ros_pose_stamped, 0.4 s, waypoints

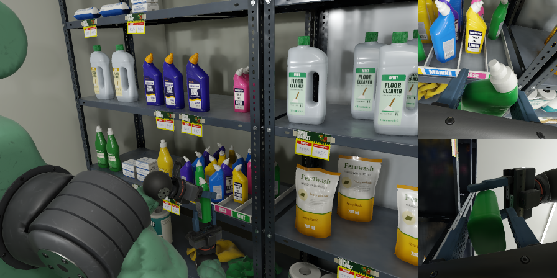R 701 -103 67, 0 0 100, -85 53 0, 55. L 718 -109 130, 82 -37 -44, -41 -91 0, 55. Base. Camera -236 -583 642, 86 41 -29, 41 -91 -6
right_pose: {position: {x: 0.7007, y: -0.1029, z: 0.0665}, orientation: {x: 0.002, y: 0.001, z: 0.482, w: 0.876}}
right_gripper: {position: 0.0552}
left_pose: {position: {x: 0.7182, y: -0.1094, z: 0.1297}, orientation: {x: 0.828, y: -0.177, z: 0.519, w: 0.113}}
left_gripper: {position: 0.0554}
base: {forward: 0.0000, left: 0.0000, turn_left: 0.000}

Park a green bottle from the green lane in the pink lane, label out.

right_pose: {position: {x: 0.7004, y: -0.1031, z: 0.0662}, orientation: {x: 0.000, y: -0.003, z: 0.482, w: 0.876}}
right_gripper: {position: 0.0120}
left_pose: {position: {x: 0.7182, y: -0.1092, z: 0.1302}, orientation: {x: 0.828, y: -0.177, z: 0.519, w: 0.113}}
left_gripper: {position: 0.0459}
base: {forward: -0.0001, left: -0.0001, turn_left: 0.000}
